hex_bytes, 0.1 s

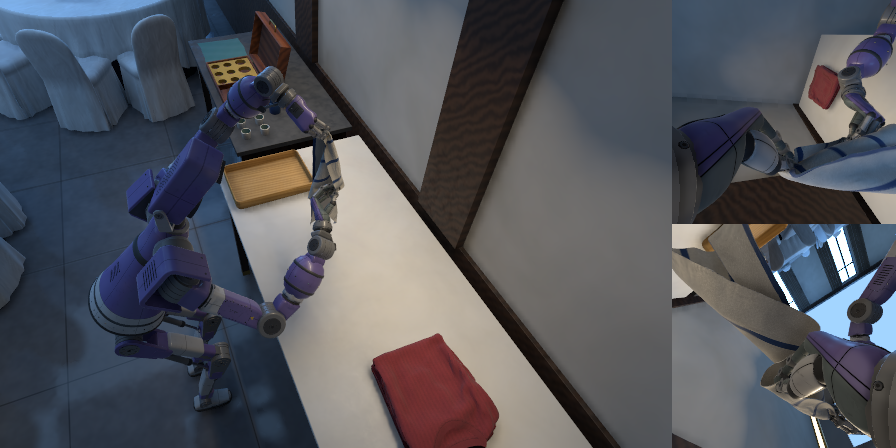R 41 1044 1088, 61 -41 67, -74 -1 67, 0, tips 15 43 124, 22 51 126, 5 48 126, -12 47 121. L -13 835 1116, 66 71 25, -39 3 92, 0, tips 15 -40 125, 21 -52 126, 7 -51 126, -13 -47 122. Base. Camera 1416, 3 75 66, 100 -4 0

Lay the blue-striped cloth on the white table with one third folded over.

7E080A7C881385B808FFF8008008008008008008008008008008008007F97F07FC80B803809FFF800800800800800800800800800800800800800800800
